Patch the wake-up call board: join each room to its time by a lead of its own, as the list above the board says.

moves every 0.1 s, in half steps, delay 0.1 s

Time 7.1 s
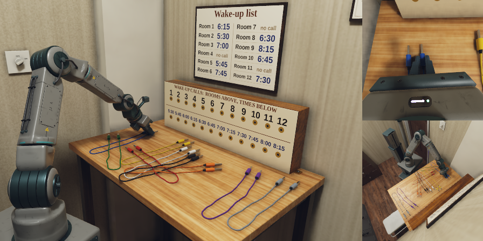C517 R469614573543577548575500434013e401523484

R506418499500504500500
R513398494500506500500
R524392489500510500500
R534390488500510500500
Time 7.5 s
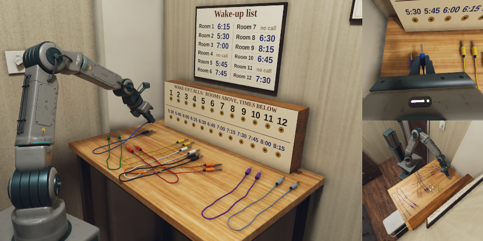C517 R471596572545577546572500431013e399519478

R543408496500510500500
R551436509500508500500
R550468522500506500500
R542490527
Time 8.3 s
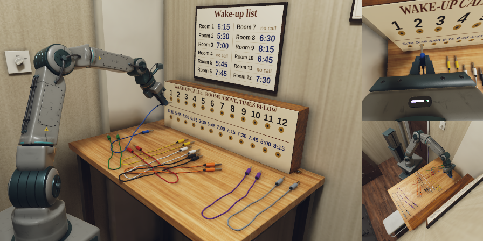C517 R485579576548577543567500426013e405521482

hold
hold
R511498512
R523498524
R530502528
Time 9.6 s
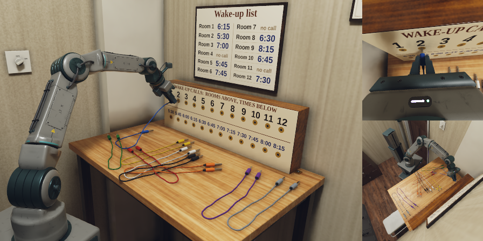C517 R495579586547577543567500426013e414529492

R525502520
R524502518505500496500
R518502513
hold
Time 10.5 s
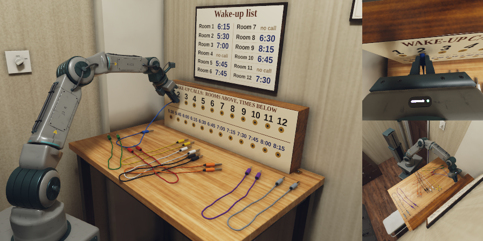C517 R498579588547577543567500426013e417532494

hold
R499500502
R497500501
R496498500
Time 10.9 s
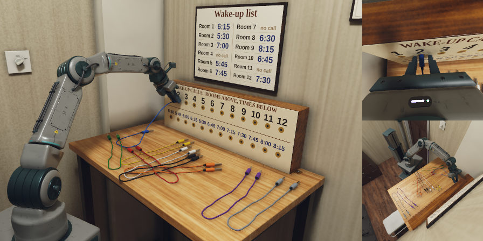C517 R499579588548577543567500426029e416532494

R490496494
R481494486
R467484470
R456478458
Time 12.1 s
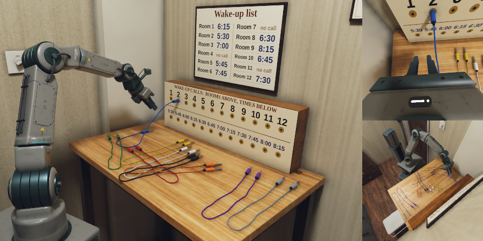C517 R470588577546576545569500428022e397520479

R476570530499494502500
R501552532500496500500
R517532530500496500500
R520518524
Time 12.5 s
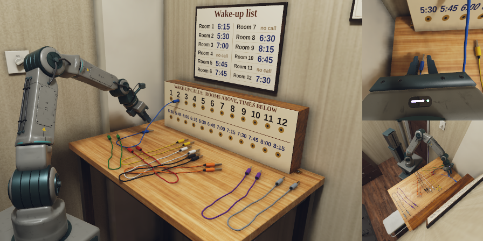C517 R465603582545577546572500431022e396525486

R516508515
R507504507
hold
hold
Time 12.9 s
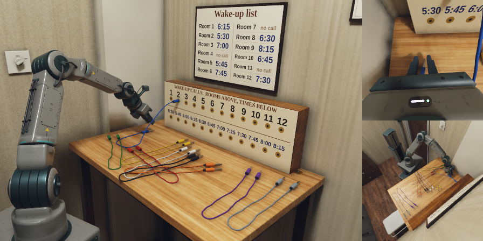C517 R468606586544577547573500431022e399527490

hold
R496506495500506500507
R488512490500516500500
R475522484500526500500
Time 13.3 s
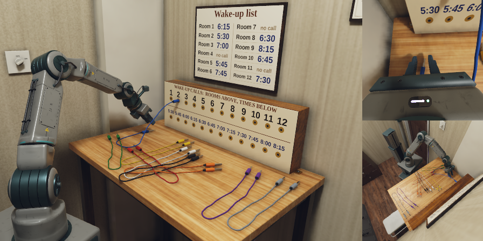C517 R467606585545577545571500429029e398527490

R468530480500534500500
R473536483500530500500
R483536489501520498500
R494530494
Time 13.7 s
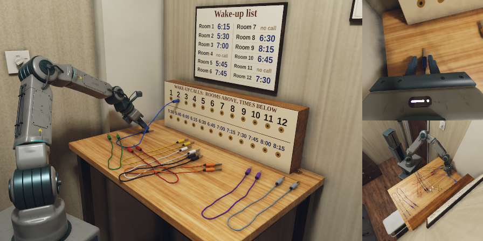C517 R462613582554577535554500416029e385533494

R497520498
hold
hold
R500502500499500502471
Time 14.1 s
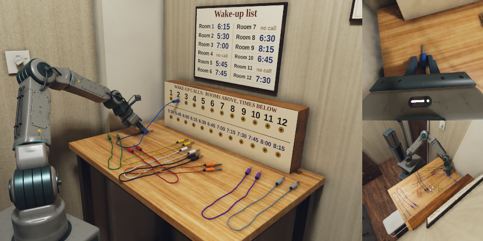C517 R461616581555576534553500415028e382535496

hold
R499502502500500500500
hold
hold
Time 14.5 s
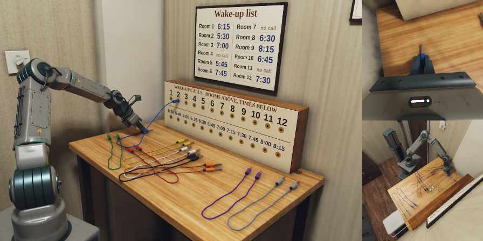C517 R461616581555576534552500415013e382535496

R500494500
R502484501
R508464503500496500500
R518452502500492500500
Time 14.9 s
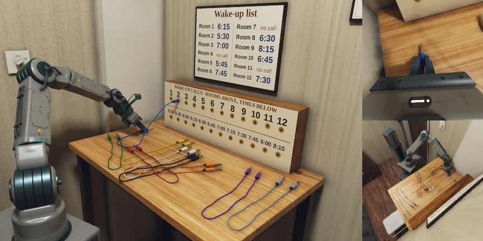C517 R461614581555576534553500415013e382535496

R536448506500484500500
R551452513500478500500
R564466522500478500500
R566482530500482500500
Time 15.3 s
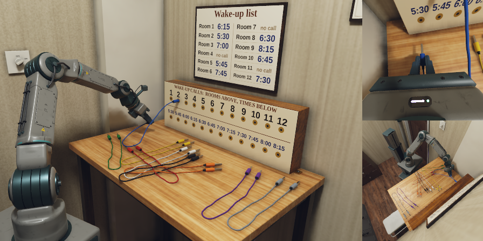C517 R470604584550576540563500422013e392529492

R554498531500490500500
R537504528
R517502518
R509500508
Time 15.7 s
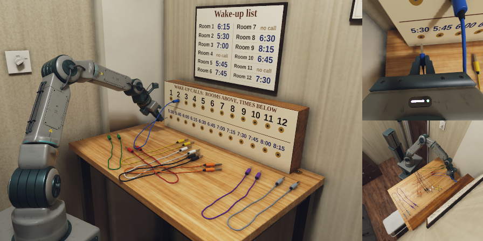C517 R480603590547577543568500426013e404531495

hold
R500502500
hold
hold
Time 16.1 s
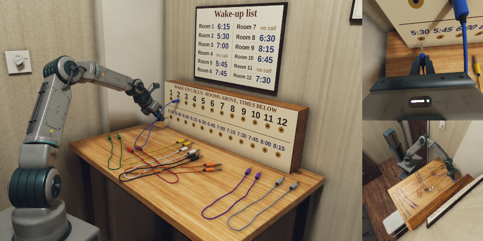C517 R480603590548577543568500426013e405532496

R507500507499498502500
R516502512498498503500
R521502516
R519500514
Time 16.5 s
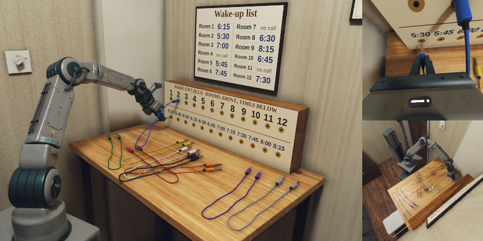C517 R482604592546578543568500427013e407533497

R516500515
R518500516
R522500518
R523498519
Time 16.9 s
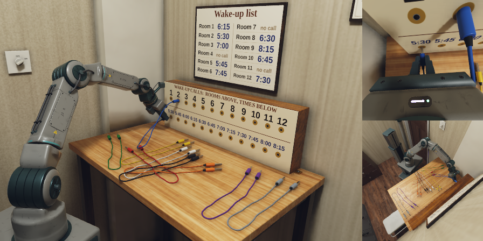C517 R485604595546578543568500427013e410536500

R527500522
R527500522
R528500520506498494500
R524500515506500494500
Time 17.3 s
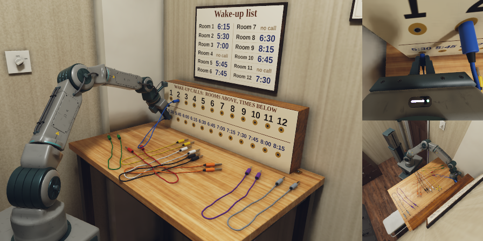C517 R488603598545579542568500427013e413539502

hold
R518500509
hold
hold
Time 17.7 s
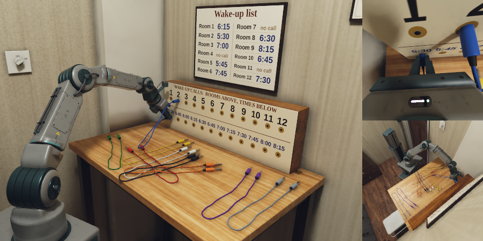C517 R489603598546578542568500427013e414540503

hold
hold
hold
hold
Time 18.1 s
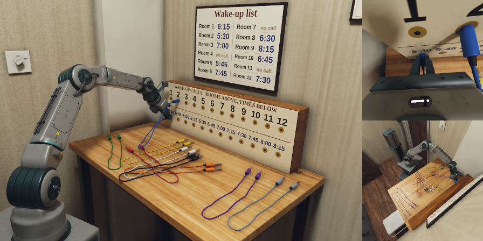C517 R489603598546578542568500427013e414540503

hold
R511500505502500497500
R502500501501500498516
hold
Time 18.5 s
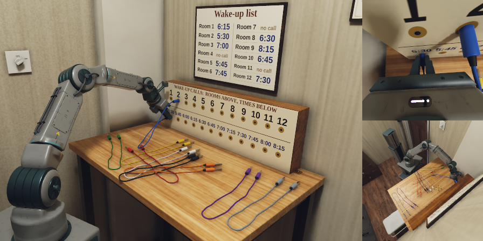C517 R489603598546578542568500427013e414540503

R503500499
hold
R496498500500498500500
R490492496
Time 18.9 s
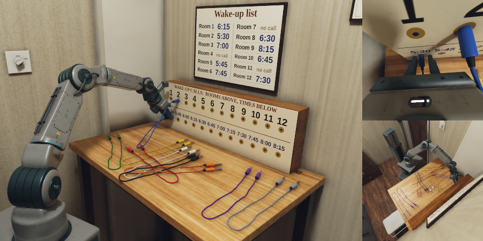C517 R490603598547578542568500426029e414540503

R484482488
R472464473
R460450463e459458460
R449436454
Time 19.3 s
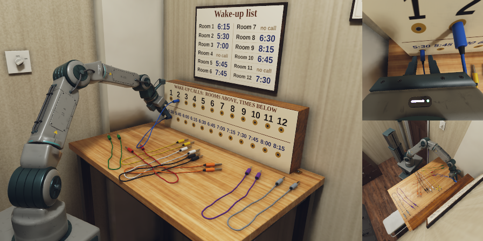C517 R485598594546578543568500427029e411536499

R444432450500500500493
R449430446
R454436445
R474454444499502502500
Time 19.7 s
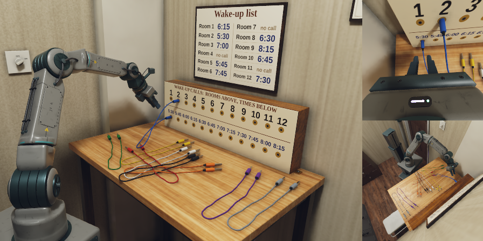C517 R474584584546577543569500427022e401525487

R501476439
R540508433500504500500
R567532427
R588548423500504500500
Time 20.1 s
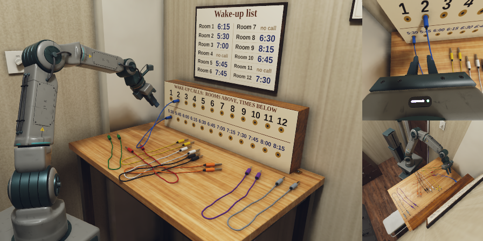C517 R476581570547577543567500426022e400518475

R594550422501504498500
R594552422499504497500
R591552423500504500500
R584554430500504500500
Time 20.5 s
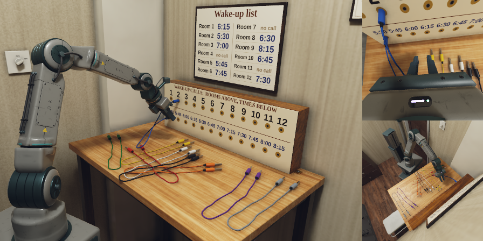C517 R496592554548577542565500424022e409516471

R572554441
R546550460501502498500
R527540477
R510524492500502500500
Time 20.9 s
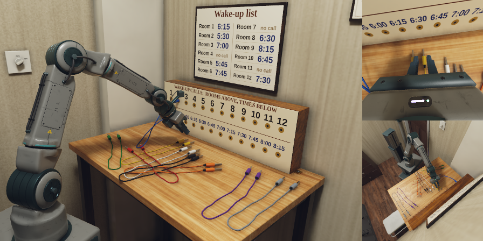C517 R509603544549576541564500423022e419517470

R504512498
hold
hold
hold
R501510503500498500507
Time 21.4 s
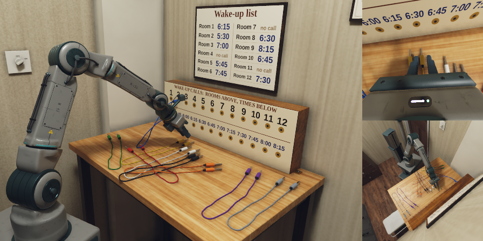C517 R510605543550577541563500423022e421518471

R503524507
R505542508500498500500
R502550508
R501542503500498500500
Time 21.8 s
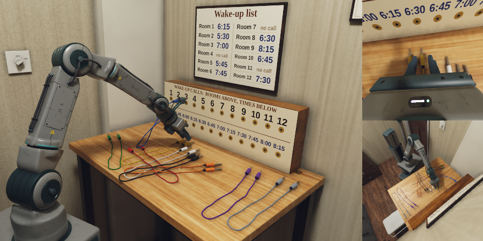C517 R510610544549576542564500423029e423519472

R499526502
R500510500
R499504502500500500471
hold
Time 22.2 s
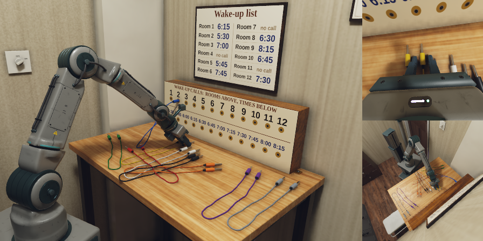C517 R510616545549576542565500424028e426521474

hold
hold
R504502498
R504494498
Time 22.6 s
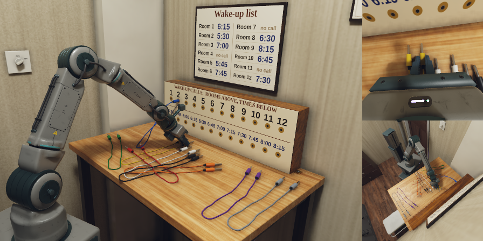C517 R510616545549576542565500424012e426521474

R501482498
R491458504
R476442511
R456434522500498500500
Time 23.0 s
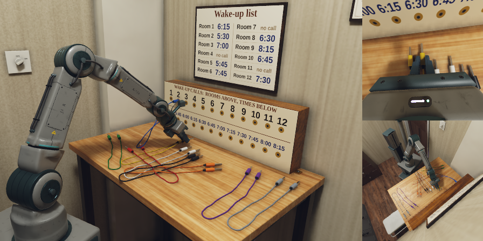C517 R509610545549576542565500424012e424520473

R432432533
R411432543
R400434550500498500500
R397436551
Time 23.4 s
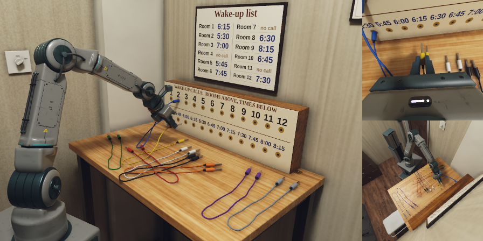C517 R494596552549576542566500425012e411516470

R397438551e435494490
R394438552500498500500e442498492
R399440552
R421448554500498500500
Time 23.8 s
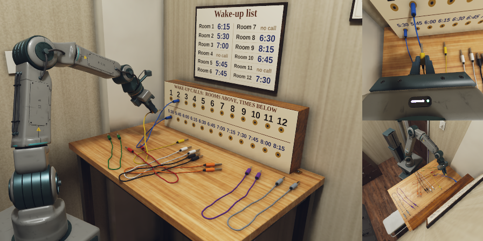C517 R472583563548576543567500426012e397515468

R449460558
R494482562
R533498563
R560512566
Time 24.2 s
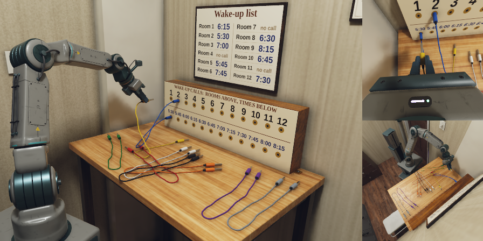C517 R463576573548576543567500426012e393517473

R568514564
R561514553
R547510541
R527504524
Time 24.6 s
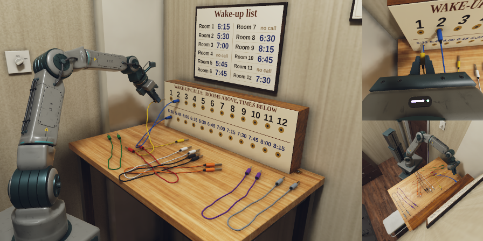C517 R477579588548577543567500426012e401526488

R512502510500498500500
R503500502
hold
hold
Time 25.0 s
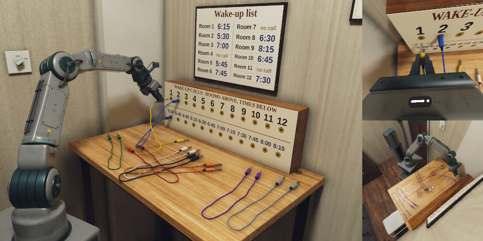C517 R480579590547577543568500426012e404528491

hold
hold
R507498507
R514498511499500502500
R519500514
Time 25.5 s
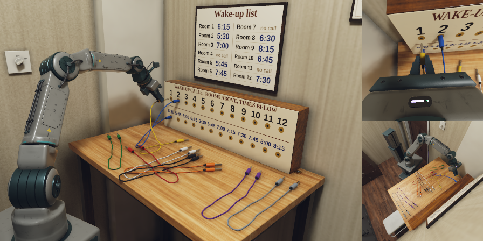C517 R480579590547577543568500426012e404529492

R519500514
R518500516
R518500516
R520500517501500498500
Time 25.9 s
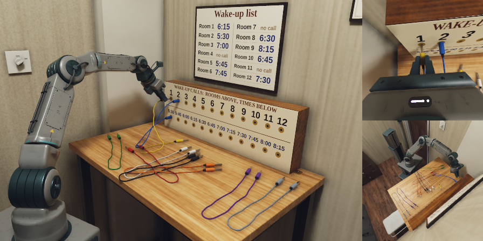C517 R484579594546578543568500426012e408532495

R522500518
R523502519
R524502518
R524502518
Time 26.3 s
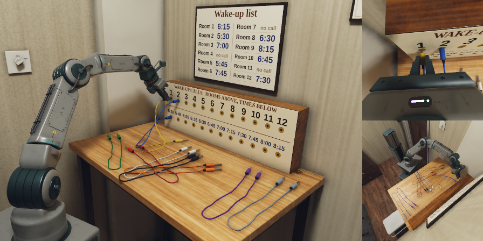C517 R487579596546578542568500426012e412535499

R518502513502500497500
R517502511
hold
R518502509505500496500
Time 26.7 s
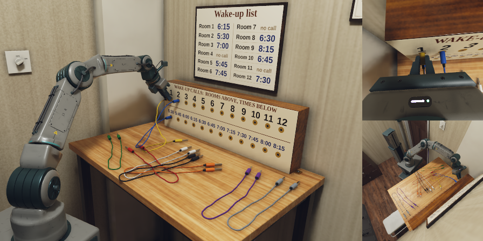C517 R488579598546578542568500426012e414537500

hold
hold
hold
hold
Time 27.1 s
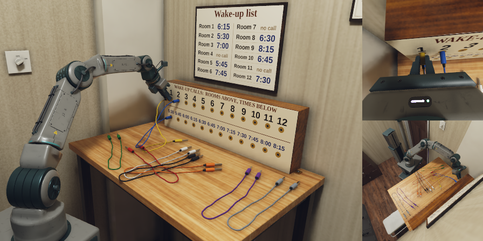C517 R488579598546578543568500426012e413537500

hold
hold
hold
R518502509
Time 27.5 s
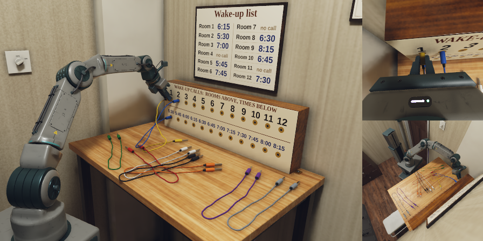C517 R488579598546578543568500426012e414537500

R508500505502500497500
R502500501501500498517
R502500501
hold
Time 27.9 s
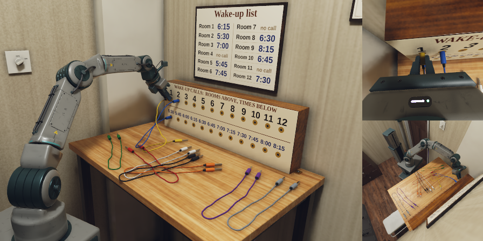C517 R489579598546578543568500426014e413536499

R497500501
R493500500
R489498495
R483496485
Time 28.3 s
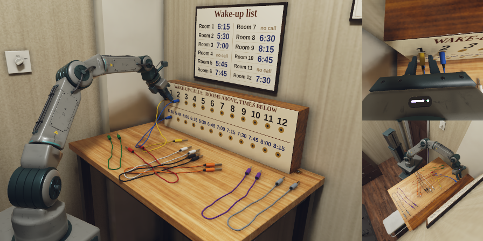C517 R489579598547577543568500426029e413536499

R469492471
R454490457
R442486445e446454447
R440486438500502500493e444454439
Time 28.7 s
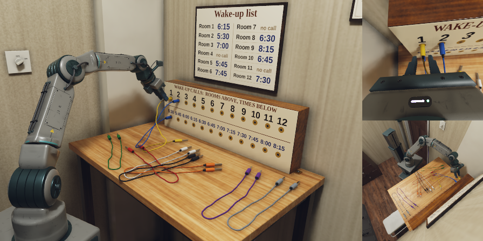C517 R482578592547577543568500427029e407530493

R441490437e451456436
R451496436499506502500e461462438
R478512434499512502500
R508530432498520499500
